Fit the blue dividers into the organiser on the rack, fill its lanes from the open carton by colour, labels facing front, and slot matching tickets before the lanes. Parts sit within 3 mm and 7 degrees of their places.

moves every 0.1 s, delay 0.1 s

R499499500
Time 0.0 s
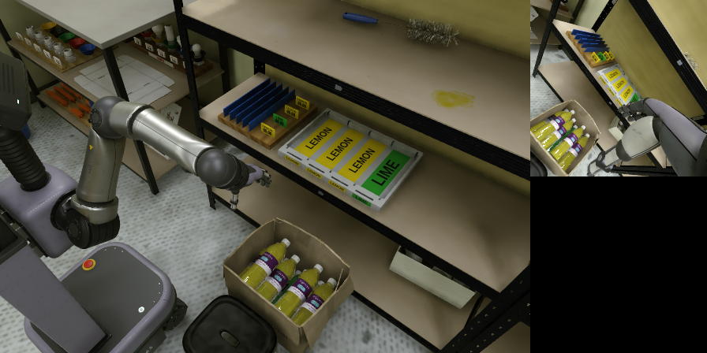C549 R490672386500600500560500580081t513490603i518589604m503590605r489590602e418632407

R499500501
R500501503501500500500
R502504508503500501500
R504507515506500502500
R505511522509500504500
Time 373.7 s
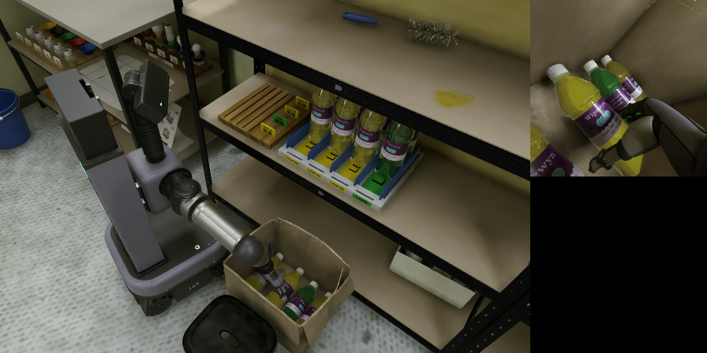C549 R511859419494600504576507436079t513494604i517584606m504585606r490586602e488749394

hold
hold
hold
hold
R499497501504500505500t500503501i500501500r500499500
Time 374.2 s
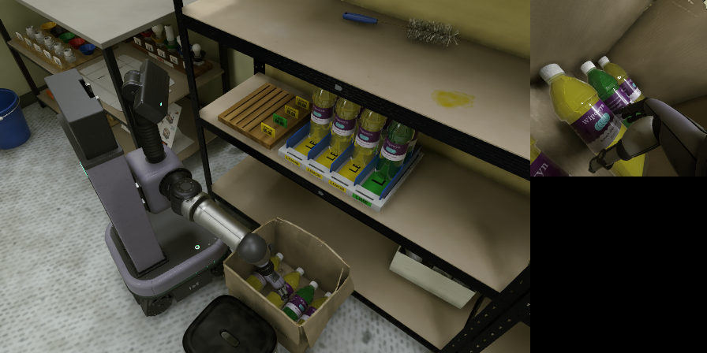C549 R512861418497600502576504435079t513494604i517584606m504585606r490586602e490750397

R497494502508500510500t500513502i500496501m500497500
R496493502512500514500t500503501i501500500m500499500
R496494503513500515500t500513501i500494501m500496500
R497499503510500511500t500494498i500501499m500500499
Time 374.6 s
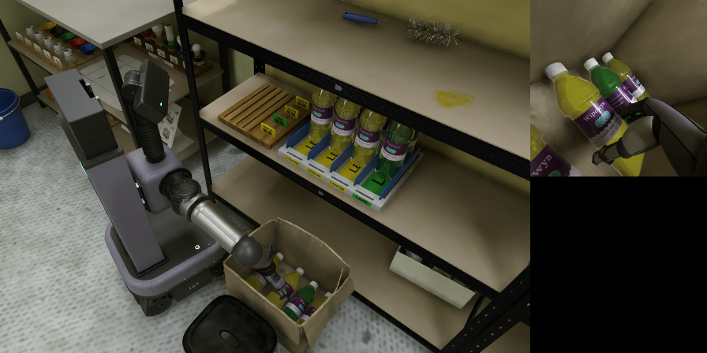C549 R511859419484598512575520436069t513501606i518582606m504583606r490585602e485748391

R498504503t500503500i500499500m500498500
R496504505t500491498i500503499m500501500
R492502507i500502499m500501500
R488501510i500502499
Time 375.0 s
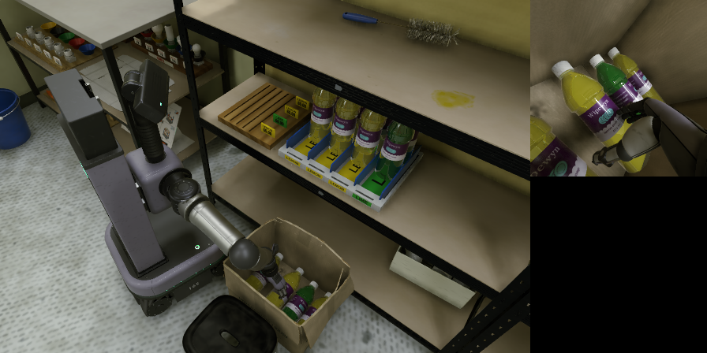C549 R510859420480597516573526437073t513498605i517583606m503585605r490585602e485748391

R486500511m500499501
R486500511
R486500511501500501500
R488501509m500498501
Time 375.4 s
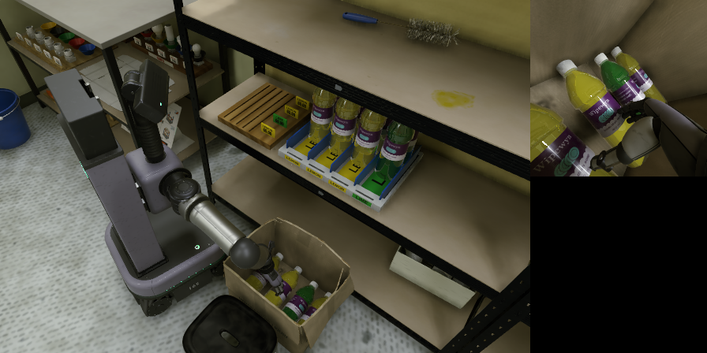C549 R506859423480597516574526437076t513495604i517584605m503585605r490585602e485748391

R491501506
R495496503
R498492500500500500500t500497500i500502500m500505501r500502500
R504489495498499497500m500506500
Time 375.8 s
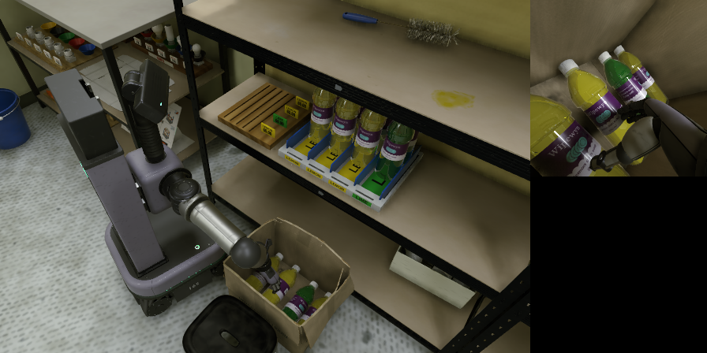C549 R504858425479596517573527438077t513494604i517585605m503583606r490585602e485748391

R510489490495499494500i500502500
R514495487493499491500
R517503486492500490500
R517510487492500490500e516507518
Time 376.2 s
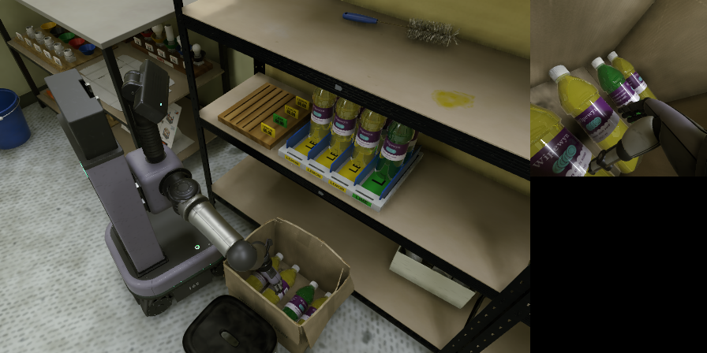C549 R508856422487599510576517437081t512492604i517587605m503587605r490587602e484748390

R516514488492501492500
R511511493495501494500
R506507496
R502502499
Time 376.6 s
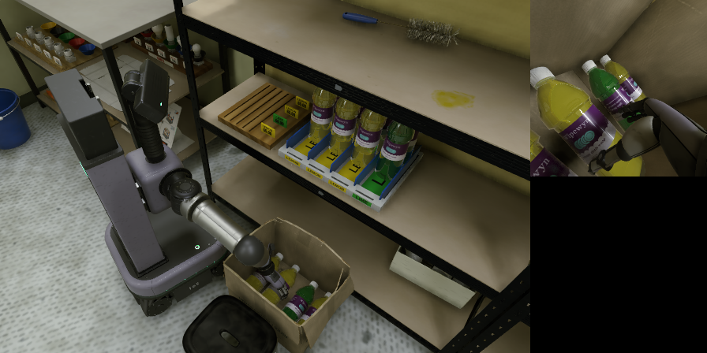C549 R512860418494600504576507435081t512492604i517587605m503587605r490587602e489750395

hold
hold
R498510502499500500500t500502501i500498501r500499500
R496521504t500501501m500498500
R495528504i500499500
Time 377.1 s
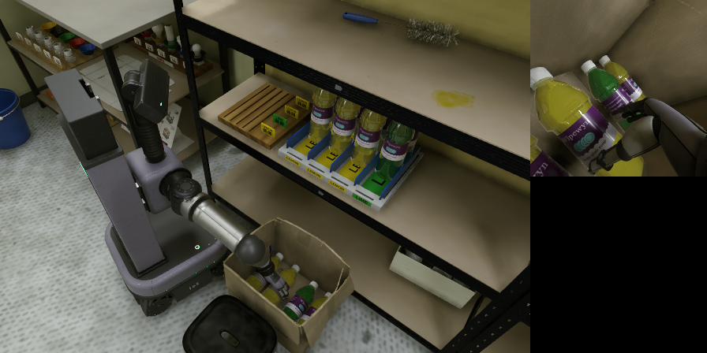C549 R512862418495600504576506435081t513493604i517586605m503587605r490586602e491751398

R496529504
R497526502
R498522502t500505500i500500499m500496500r500497500
R499515501t500512500i500495499m500489500r500489500
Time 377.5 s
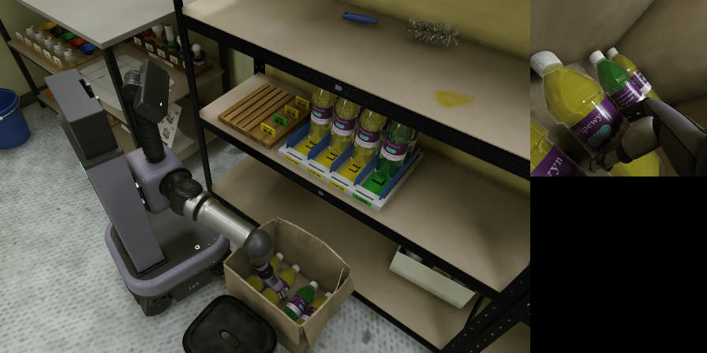C549 R511871419495600503576506435078t513494604i517582606m503585605r490586602e495757407

R499509501i500505499m500488500r500489500
Rt500506501i501500500m500501500r500499500
Rt501518501i500494501m501500500r500501500
Rt501530500i500483503m500496500
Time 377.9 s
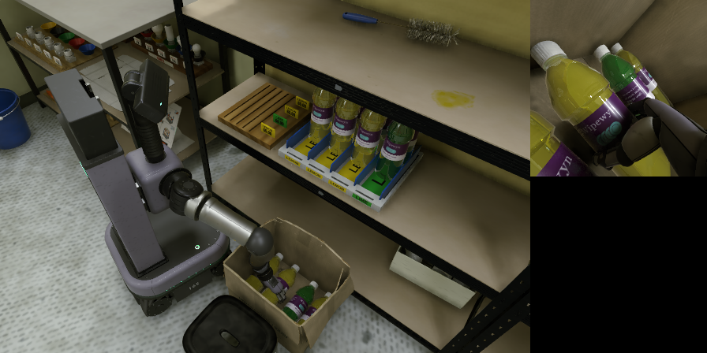C549 R511874420495600503576506435070t513500604i518585606m503580606r490580602e496759408

Rt502532499m500494500r500496500
Rt502533496i499482501m500492499
R500500499i499482501r500496500
R499492497i499483501r500496500
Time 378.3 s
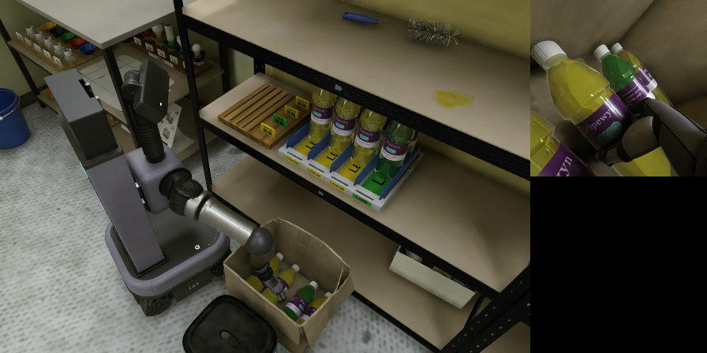C549 R511874420495600504576506435063t512503605i518581607m503577605r490578602e496759408

R499480495500501499500i500485501m500495500r500496500
R500464490504504498500
R502448488508507496500
R503434487510507496500
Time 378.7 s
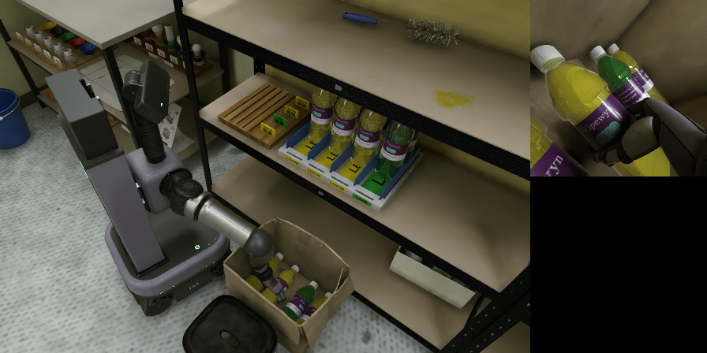C549 R511870418495600504575506434061t512503605i518579607m503575605r490576602e494755404

R503429489510506497500e419479423
R504427493509502498500t503531496i499487500r500498500e407489433
R506426493507500499500
R507425492506498500500
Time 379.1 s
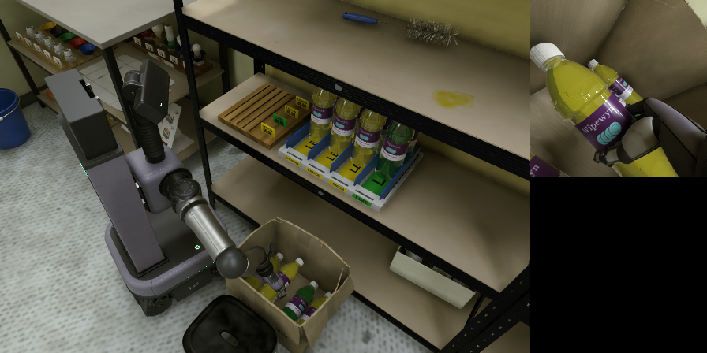C549 R512847415499599516571512430059t513505605i517577607m503576605r489577602e465747377

R507425493505496501500m500493500r500494500
R506426493504495501500
R507426494503495501500t500527496i500487501
R507426495503495501500
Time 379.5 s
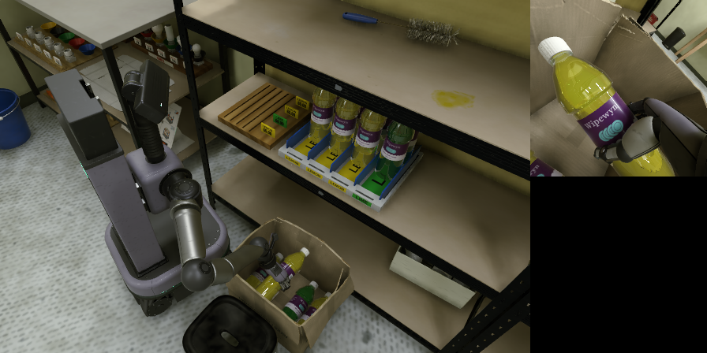C549 R514824413497598522573517434059t514506605i517578606m503578606r489578602e447743371

R507427495503495501500
R507427496504495501500
R506430496504496501500t499527496m501491499
R504448498503497501500
